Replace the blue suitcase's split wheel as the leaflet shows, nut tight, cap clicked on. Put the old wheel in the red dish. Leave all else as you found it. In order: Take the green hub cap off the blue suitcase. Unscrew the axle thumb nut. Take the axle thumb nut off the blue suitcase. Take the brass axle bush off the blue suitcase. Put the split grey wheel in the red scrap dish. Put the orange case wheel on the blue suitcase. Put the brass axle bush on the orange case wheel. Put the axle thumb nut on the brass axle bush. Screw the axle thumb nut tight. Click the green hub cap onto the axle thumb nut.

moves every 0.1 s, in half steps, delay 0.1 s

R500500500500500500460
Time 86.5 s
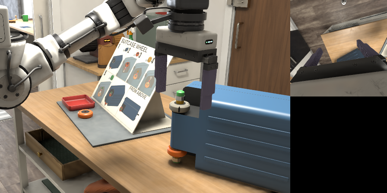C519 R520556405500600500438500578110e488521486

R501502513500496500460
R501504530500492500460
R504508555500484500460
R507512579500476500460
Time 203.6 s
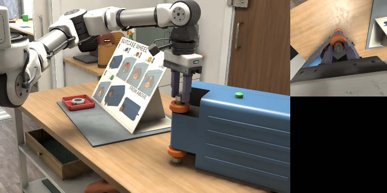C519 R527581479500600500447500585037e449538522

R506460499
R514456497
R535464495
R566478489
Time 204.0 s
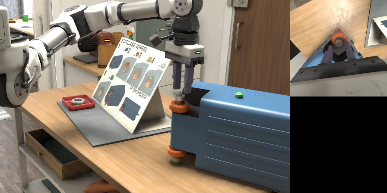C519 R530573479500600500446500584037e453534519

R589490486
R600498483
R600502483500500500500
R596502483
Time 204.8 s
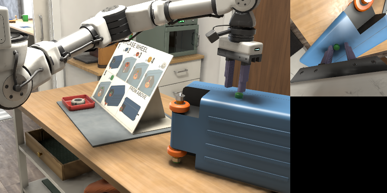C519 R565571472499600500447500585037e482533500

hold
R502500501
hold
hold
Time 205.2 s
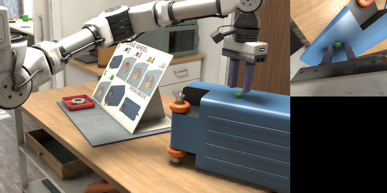C519 R566571472500600500447500584037e483533499

R500510500
R501520498
R501524498
R501522498
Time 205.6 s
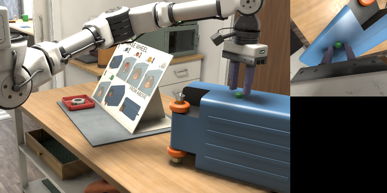C519 R566573471500600500447500585037e483535500

R500514500
hold
hold
hold
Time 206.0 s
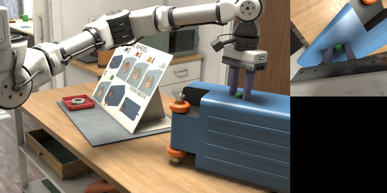C519 R566576471500600500447500585037e482536500

R500500500500500500463
hold
hold
hold
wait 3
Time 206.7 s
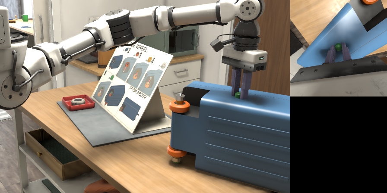C519 R566576471500600500447500585021e482536500

hold
R497494501
R489484502
R472482505
R448488509
R423494513
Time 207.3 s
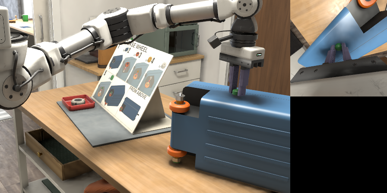C519 R562573472500600500447500584021e477534504

R404498517
R397500517
R397500517
R412500516
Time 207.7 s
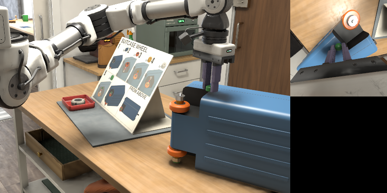C519 R541573476501600500447500584021e459534516

R434502511
R457508507
R472514503
R484512502
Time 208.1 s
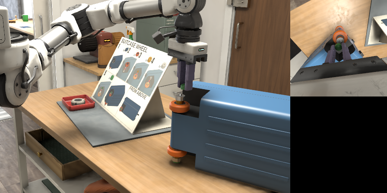C519 R529574479500600500447500585021e450535520

R494506501498500499500
hold
R500500500
hold
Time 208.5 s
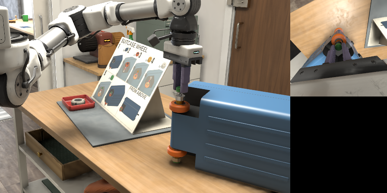C519 R527575479500600499447501585021e449536521

hold
R502504501
R502508501502500501500
R502510501
R500508500
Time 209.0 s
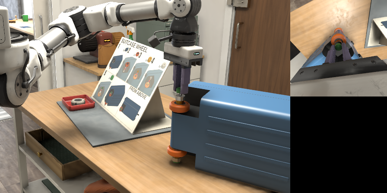C519 R527576479500600500447500585021e449536521

R500510500
R500510500
R500510500
R500510500
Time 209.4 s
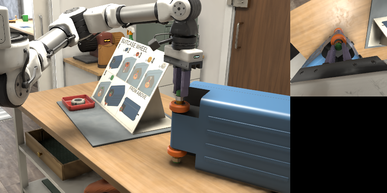C519 R527578479500600500447500585021e449537521

R500514500
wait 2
R498510499
R498506499
R498502499
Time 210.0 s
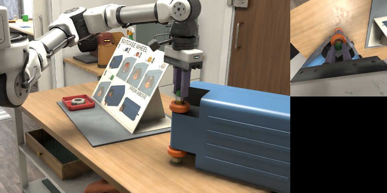C519 R528578479500600500447500585021e449537521

R498500499
R498498499
hold
hold
R498498499500500500524
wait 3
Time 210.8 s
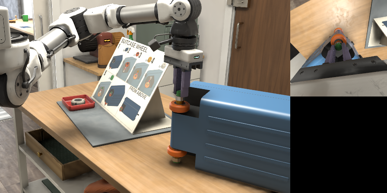C519 R527578479500600500447500585031e449537521

hold
hold
R500492500
R500480500
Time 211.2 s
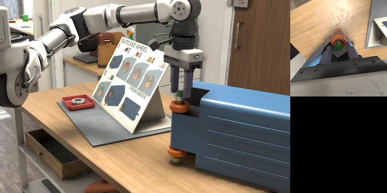C519 R527578479500600500447500585045e449536521

R500464500
R500450500
R500442500
R502438501
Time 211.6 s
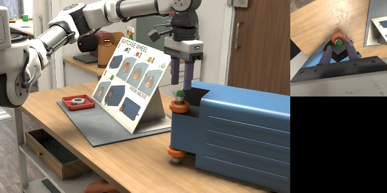C519 R527569479500600500447500585045e449532519

R500446500
R500460500
R500478500
R500492500
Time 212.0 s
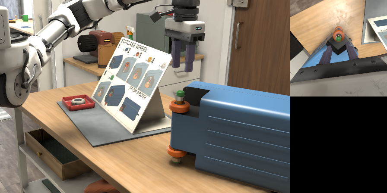C519 R527558479500600500447500585045e450527518

hold
hold
hold
R500500500
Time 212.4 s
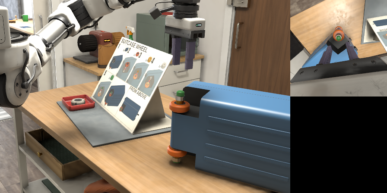C519 R527558479500600500447500585045e450527517

hold
hold
hold
hold
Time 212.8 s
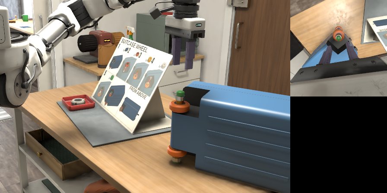C519 R527558479500600500447500585045e450527517

done
